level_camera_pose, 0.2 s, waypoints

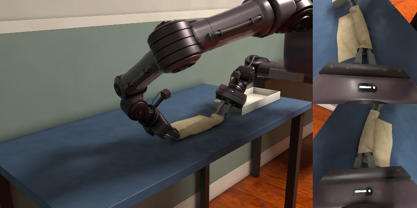R 223 412 1219, -58 63 -52, -81 -33 49, 14. L 46 413 1057, 58 62 53, 42 33 -85, 14. Base. Camera 434, -1 28 96, 100 3 0
R556603555442563448419467549014 L512603514558562553542533415014 B500500500

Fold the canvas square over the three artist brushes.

R556603555442562448419466548014 L511603514558562553541534415014 B500501500
